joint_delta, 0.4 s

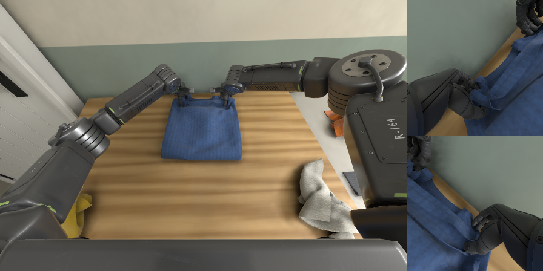R joints 96 20 -121 74 66 -43 70, 657 -90 158, 0 0 -100, 100 6 0, 35, tips 12 13 104, 18 61 105, 4 60 105, -11 61 102, -23 62 92. L joints 62 22 -63 73 38 -67 40, 660 94 157, 0 0 -100, -99 12 0, 37, tips 12 -11 104, 18 -60 105, 4 -61 105, -11 -61 102, -23 -62 92. Torso joints 659. Base. Head 0 54. Camera 123 0 638, 58 0 -81, 0 -100 0

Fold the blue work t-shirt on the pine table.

R494499498496491506505479t501504500i500492500m500492500r500492500l500492500 L497499498495496508500492t500499500i500509500m500508500r500508500l500508500 B500500500 E501500
